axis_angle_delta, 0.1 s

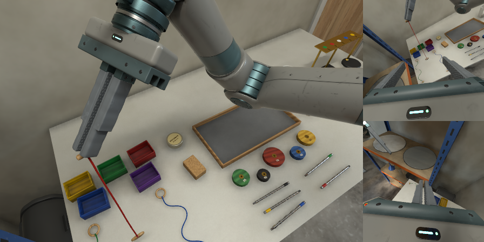R 623 -240 1218, 41 64 -65, 84 -54 0, 7. L 496 -18 1173, 40 -68 -61, -92 -34 -22, 128. Camera 462 -85 1475, 9 -62 -78, -99 -9 -5

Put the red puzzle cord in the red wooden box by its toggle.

right position: 0.8 -5.7 2.3; rotation: 0.10 -0.04 -0.99 4.5; gripper: 0.0
left position: 0.0 0.0 0.0
